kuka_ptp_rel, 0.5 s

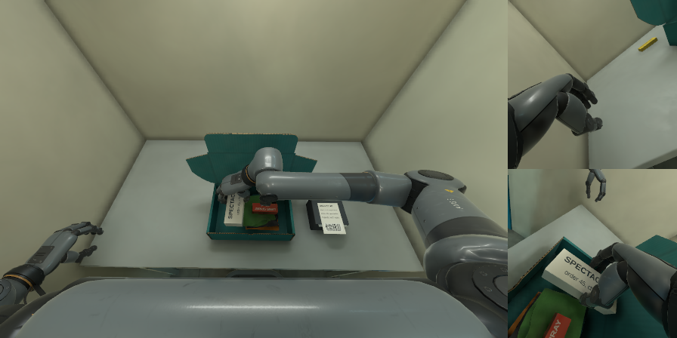R joints 48 44 -74 125 55 -52 1, 383 67 132, 3 0 -100, 4 100 0, 53, tips 16 10 124, 27 80 125, 6 80 125, -14 43 56. L joints -66 28 34 131 92 -30 -46, 248 498 121, 35 0 -94, -94 0 -35, 29, tips 17 -24 123, 26 -70 124, 6 -70 124, -15 -70 121. Torso joints 753. Base. Head 0 54. Camera 123 0 678, 58 0 -81, 0 -100 0

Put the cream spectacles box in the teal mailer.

R: PTP_REL {A1 -0.40, A2 -3.80, A3 -1.26, A4 -3.69, A5 -2.34, A6 0.68, A7 0.89}
R: GRIP(38.3)
L: GRIP(29.7)
